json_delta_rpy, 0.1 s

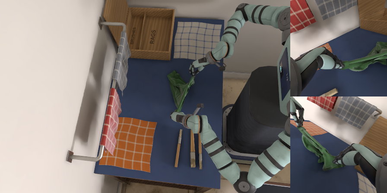R 457 -87 101, 18 34 -92, 98 1 20, 0, tips 12 43 103, 18 38 104, 4 43 107. L 525 134 101, -1 -43 -90, -100 1 1, 0, tips 10 -40 104, 18 -36 103, 3 -45 108. Base. Camera 519 560 1364, 13 -37 -92, -99 -12 -9

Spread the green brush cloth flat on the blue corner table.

{"right": {"position": {"x": 0.4, "y": -1.1, "z": 0.5}, "rotation": {"roll": 0.1, "pitch": 2.4, "yaw": 0.3}}, "left": {"grip": 0.01}}
